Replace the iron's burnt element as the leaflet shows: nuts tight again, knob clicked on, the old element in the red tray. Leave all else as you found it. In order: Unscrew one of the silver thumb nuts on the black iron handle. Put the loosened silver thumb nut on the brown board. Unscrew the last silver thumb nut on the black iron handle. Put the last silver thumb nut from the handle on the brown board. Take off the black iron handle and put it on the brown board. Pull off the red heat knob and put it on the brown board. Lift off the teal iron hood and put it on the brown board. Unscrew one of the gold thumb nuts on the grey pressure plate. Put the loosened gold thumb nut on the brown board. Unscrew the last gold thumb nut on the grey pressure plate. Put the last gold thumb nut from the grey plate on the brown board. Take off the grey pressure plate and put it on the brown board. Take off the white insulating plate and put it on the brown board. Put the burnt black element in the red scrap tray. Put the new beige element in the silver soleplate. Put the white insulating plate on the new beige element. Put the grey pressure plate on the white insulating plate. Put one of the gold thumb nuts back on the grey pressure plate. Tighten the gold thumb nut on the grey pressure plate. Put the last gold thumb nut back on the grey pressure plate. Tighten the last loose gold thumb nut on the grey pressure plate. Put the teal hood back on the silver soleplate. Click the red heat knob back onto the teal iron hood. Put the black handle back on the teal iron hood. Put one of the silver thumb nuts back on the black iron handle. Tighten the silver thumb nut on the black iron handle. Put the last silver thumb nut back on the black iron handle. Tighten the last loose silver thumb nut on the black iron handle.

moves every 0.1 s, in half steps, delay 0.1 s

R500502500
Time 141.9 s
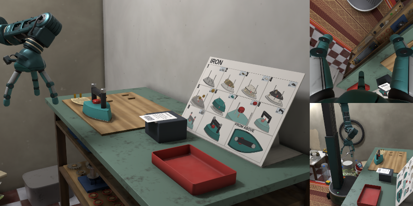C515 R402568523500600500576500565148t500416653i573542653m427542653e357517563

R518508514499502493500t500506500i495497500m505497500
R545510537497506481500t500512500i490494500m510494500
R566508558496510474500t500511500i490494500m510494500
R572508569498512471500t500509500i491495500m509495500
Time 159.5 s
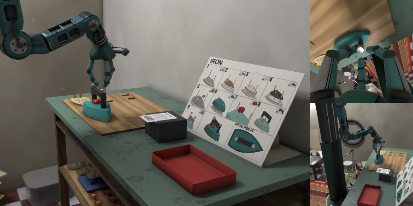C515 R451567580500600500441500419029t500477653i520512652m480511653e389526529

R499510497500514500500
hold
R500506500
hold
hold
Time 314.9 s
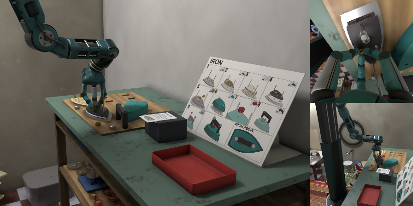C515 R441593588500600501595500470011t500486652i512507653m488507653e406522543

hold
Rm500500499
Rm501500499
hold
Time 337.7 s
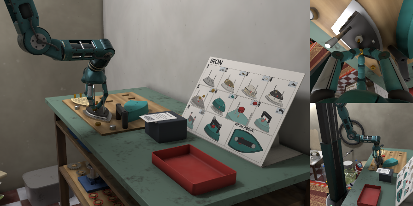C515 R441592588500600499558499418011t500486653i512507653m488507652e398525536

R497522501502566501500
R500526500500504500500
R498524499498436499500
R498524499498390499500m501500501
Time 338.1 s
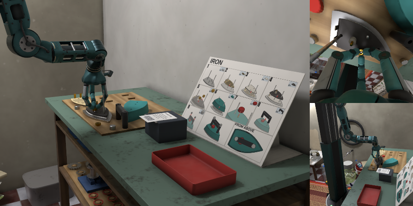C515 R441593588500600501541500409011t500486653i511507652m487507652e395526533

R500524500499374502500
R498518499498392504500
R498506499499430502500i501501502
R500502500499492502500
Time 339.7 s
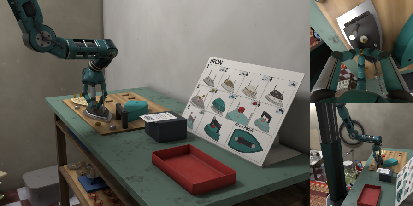C515 R441593588501600501593500463011t500486652i511507652m488507653e405522541

R500504500499560502500i501501501
R498504499498606499500
R496504498500622500500m500500501
R498510499502602501500i500500499
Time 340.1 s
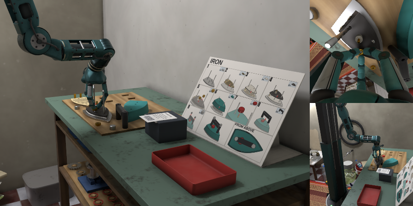C515 R441592588500600499566499425011t500486653i512507653m488507652e401524538

R500522500502566501500
R500526500500504500500
R498524499499436497500i500500501
R500524500498390499500
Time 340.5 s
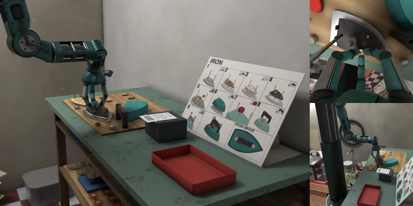C515 R441593588500600501541501409011t500486653i512507651m488507652e395525533

R502524501500374500500
R500516500499392502500
R498504499498430504500i500500501
R499500497497464503500m503498499
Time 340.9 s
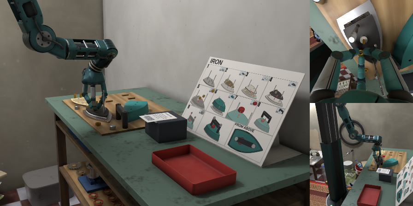C515 R441593588501600501593500462014t500486653i513507653m486508653e405522541

R499500497
R498502499500494500500t500501499m503498499
Rm501499500
R500506500
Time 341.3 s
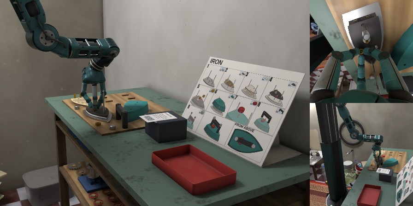C515 R441592588500600500596500472010t500487652i512507653m489506652e407522543

R500506500500526500500i500500499m499500500
R502506501500574500500
R501506498500612500500
R499506497500624500500
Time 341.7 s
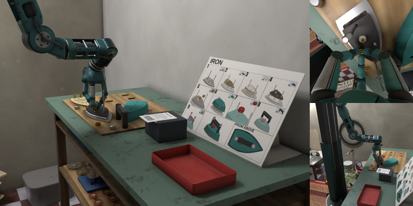C515 R441592588500600500581500442010t500487652i512507652m488507653e404523541

R496512498500604500500
R497522501503566499500
R499526502501504498500
R500524500500436500500t500499501
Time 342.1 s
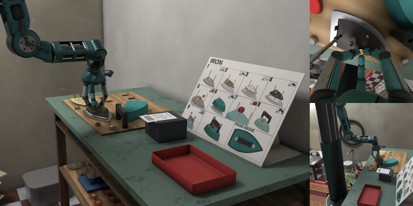C515 R441593588500600500533500405010t500487652i512507651m488507652e395526533

R500524500498390499500
R500524500499374502500i501500502
R498516499499392502500
R499506497499430502500t500497502
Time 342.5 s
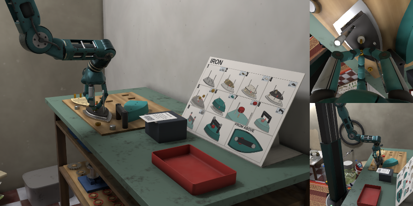C515 R441593589501600501587500451012t500488651i512507653m486508653e403523540

R500500496497466501500t500496503m503498500
hold
Rt500498501
R497506501500498500500t500501499
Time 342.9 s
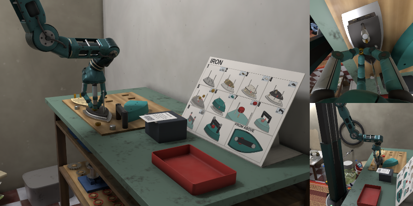C515 R441592588500600500596500471012t500485654i513507653m488507653e407522543

Ri499500499m499500500
R500508500500524500500t500497499i503502499m496503500
R500510500500570500500t500492500i507504500m492505500
R500514500500604500500i507504500
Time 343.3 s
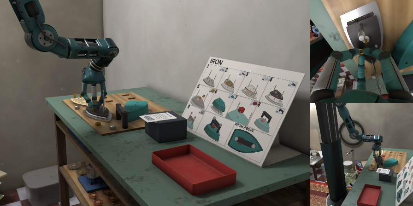C515 R441593588500600500588500452018t500482653i515509652m485508653e404523541

R498520499500618500500
R498520499502594501500
R497512501503548499500
hold
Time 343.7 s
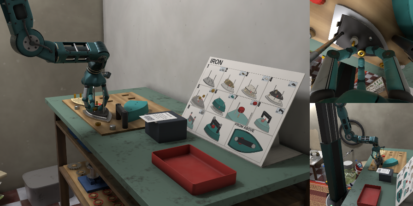C515 R440595588499600500544500410028t500478653i519511652m481511653e397525535

R502508501501502498500
hold
hold
Rt500506500i496498500m505497500
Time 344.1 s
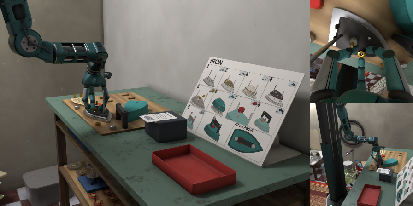C515 R441595588500600500542500409028t500478653i519511652m481511653e396525534

hold
Rt500506500i496497500m505497500
Rt500504500i495497500m505497500
Rt500505498i495497498m505497497
Rt500511494i488493493m514492492
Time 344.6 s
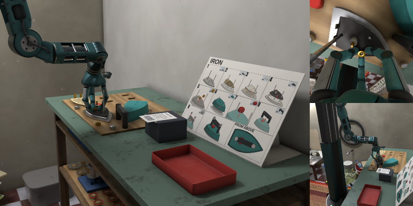C515 R441595588500600500542500409018t500483654i516509653m485509654e395525534

Rt500517490i480489487m521488486
Rt500518490i479488486m522487486
hold
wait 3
R500504500500480500500
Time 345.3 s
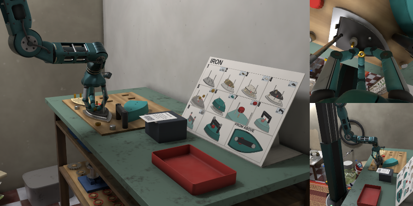C515 R441595588500600500542500409016t500485652i515509652m486508652e396526534

R501504498500448500500
R501504498500422500500
R501504498500412500500
R502504501500410500500
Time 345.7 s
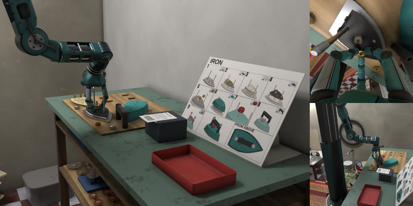C515 R440595588500600500573500432016t500484652i515509652m487508652e400524537

R502504501500410500500
R501502503499430502500
R501498503499464502500
hold
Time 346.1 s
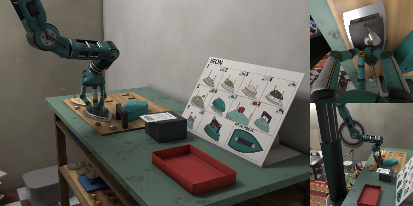C515 R440595588500600500598500479016t500485652i516509652m487508652e407521544

R503498503
hold
Rt500515492i477487486m521489487
hold
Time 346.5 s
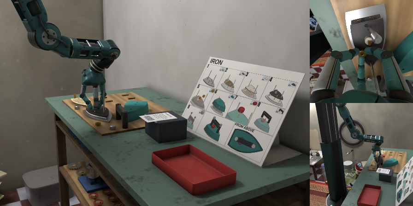C515 R440594588499600500598501481015t500486652i516509652m487508652e408521545

hold
R500480500498512499500
R500454500500526500500
R500444500500534500500i478488486m521489486
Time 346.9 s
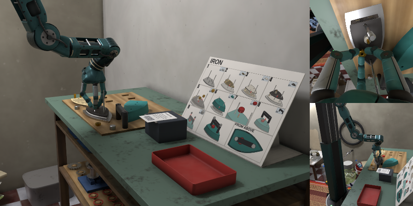C515 R441590588500600500597500475015t500486652i516509652m487508652e407521544

R499446497500538500500m521489486
R499446497500540500500m521489486
R500446496500540500500m521490486
R502448490500540500500m521490487
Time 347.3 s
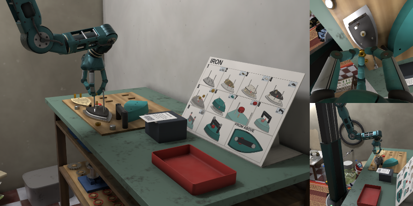C515 R441576588500600500585500447015t500486652i516509652m487508652e403523539

R506452481500540500500m521490487
R513464466499538502500m521490487
R516480455499538502500m521490487
R519498447500540500500i478488486m521490487
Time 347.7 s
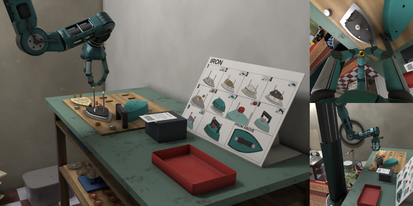C515 R442567583500600500569500428015t500486652i516509652m487508652e401524536

R520514445500540500500i478488486m521490487
R522524446498540499500i478488486m521490487
R519528447498538499500i478488486m522491487
R519530447498538499500i477488486m522491487
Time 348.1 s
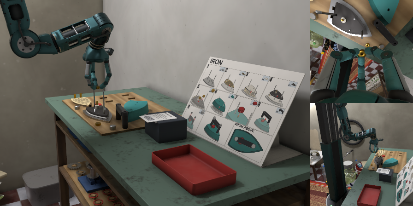C515 R447569572500600500546500411015t500486652i516509652m487508652e396526531

R518532449500540500500m522491487
R517536451500540500500i477488486m522491487
R517540453499540497500i477488486m522491487
R518544455499538497500i477488486m522491487
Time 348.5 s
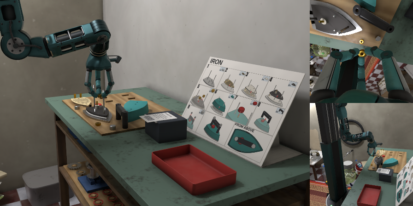C515 R450575561499600501519501402015t500486652i516509652m487508652e391526527

R515550461498538499500i477488486m522491487
R512554468500540500500i477488486m522491487
R510558474500540500500i477488486m522491487
R507562479498538499500t501514493m522492487
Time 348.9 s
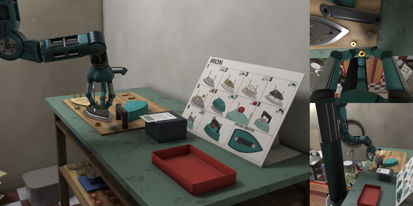C515 R453584554499600501491501400015t500486652i516509652m487508652e387527526

R504564486498538499500t501514493m522492487
R501564492499538497500t501514493m522492487
R499560497499534497500t501514493m522492487
R498550499501522498500t501514493i477488485m522492487
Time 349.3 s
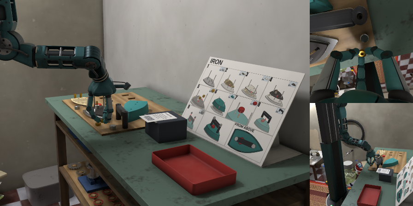C515 R454596551500600500464500407015t500486652i516509652m487508652e384527525

R500538500501510498500t501514493i477488485m522492487
Rt501514493i477488485m522492487
R502510501t501514493m522492487
R500508500500500500500t501514493i477488486m522492487
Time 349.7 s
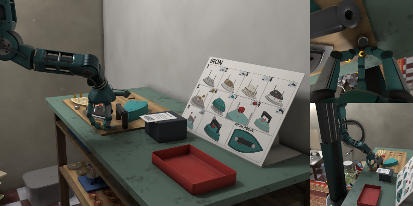C515 R454602551500600500457500410015t500486652i516509652m487508652e384527525

Rt501514493i477488486m522492487
Rt501511495i482491490m517494491
Rt500504498i494497497m506498497
Rt500499500i501500500m499500500
Rt500499500
Rt500498500i501501500m499501500
Rt500498500i502501500m498501500
Rt500493500i505503500m494503500
Rt500492500i506503500m493504500
Rt500491500i506504500m493504500
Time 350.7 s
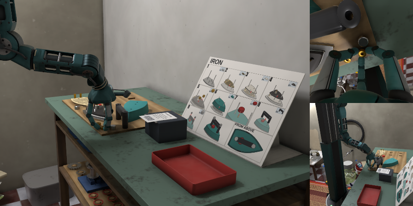C515 R454602551500600500457500410022t500482652i519511652m484509652e384527525

Rt500494501i505503501m495503501
R500502500t500497501i501501501m498501501
R500478500t500505499i494497498m506497498
R501450503t500518492i479488489m521488489
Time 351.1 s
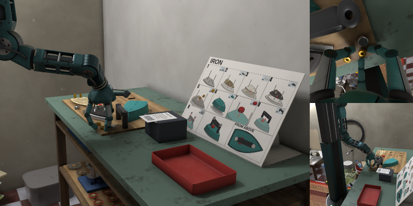C515 R454601551500600500457500410037t500473652i524514652m478513652e383527525

R500422509500498500500t500528485i467481478m533481477
R496406518500494500500t500498501i502501502m498501502
R490406537500494500500t500485507i514508509m484509509
R483416558499494502500t500485507i514508508
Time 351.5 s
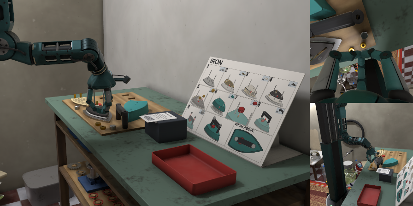C515 R454586553501600500459500409000t500491645i507504644m494503644e381527525

R479434582499494502500
R475450596500494500500
R473462604500494500500
R473466606502494501500
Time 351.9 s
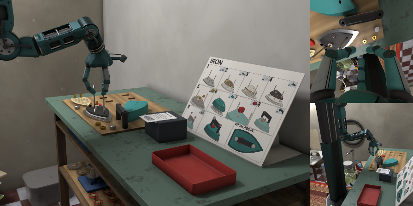C515 R450570568501600500463500407031t500476652i520512652m479512652e384527525

R472470602502494501500
R473476595
R479490582502496501500
R484502565502496501500
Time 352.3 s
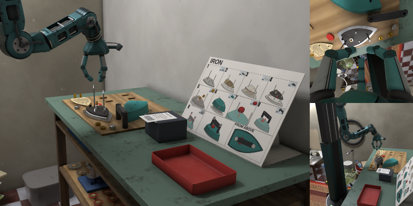C515 R444563589501600499466500406032t500476652i521512652m479512652e390526531

R490508537
hold
hold
hold
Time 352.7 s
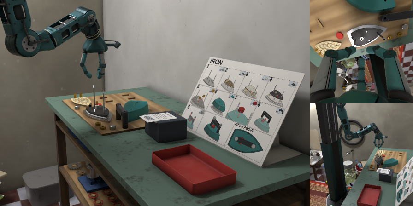C515 R442563598500600500468500405032t500476652i521512652m479512652e393526535

hold
hold
R500514500e502508501
R500528500e502522501
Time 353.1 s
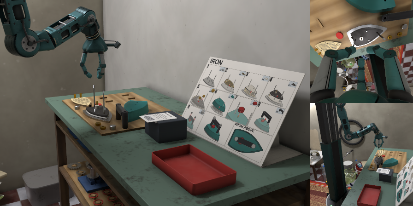C515 R442562598500600500468500405032t500476652i521512652m479512652e393526535

R500544500e502536501
R500556500e500542500
R500560500e498544499
R500554500e500544500
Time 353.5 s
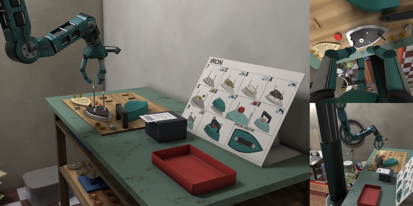C515 R442570598500600500468500405032t500476652i521512652m479512652e393532535

R500550500e502544501
R500548500e502544501
R500550500e502544501
R500550500e502544501
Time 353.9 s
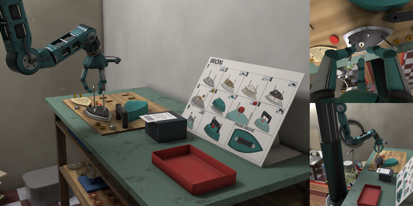C515 R442580598500600500468500405032t500476652i521512652m479512652e393541535

R500546500e502544501
R500534500e503542503
hold
R500508500
